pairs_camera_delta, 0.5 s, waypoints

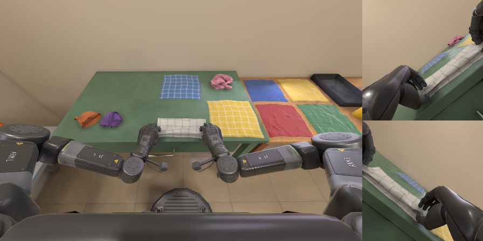R 107 63 617, -11 0 99, -14 -99 -2, 17, tips 15 31 124, 21 62 126, 4 63 125, -13 63 121, -28 65 109. L -115 65 616, 11 -1 99, -14 99 2, 17, tips 15 -31 124, 21 -63 125, 4 -62 125, -13 -63 121, -27 -65 109. Base. Head 0 52. Camera 1416, 0 -60 -80

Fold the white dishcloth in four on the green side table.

R: position x=+3 y=+11 z=-9 rotation rx=-1.7 ry=+0.4 rz=-0.3 grip=+1 thumb thumb_x=+0 thumb_y=-1 thumb_z=+1 index index_x=+0 index_y=+0 index_z=+0 middle middle_x=+0 middle_y=+1 middle_z=+0 ring ring_x=+0 ring_y=+0 ring_z=+0 little little_x=+0 little_y=+0 little_z=+0 | L: position x=-1 y=+10 z=-9 rotation rx=-1.6 ry=-0.3 rz=+0.3 grip=-1 thumb thumb_x=+0 thumb_y=-1 thumb_z=+0 index index_x=+0 index_y=+0 index_z=+0 middle middle_x=+0 middle_y=+0 middle_z=+0 ring ring_x=+0 ring_y=+0 ring_z=+0 little little_x=+0 little_y=+0 little_z=+0 | base forward=+0 left=+0 turn_left=+0.0
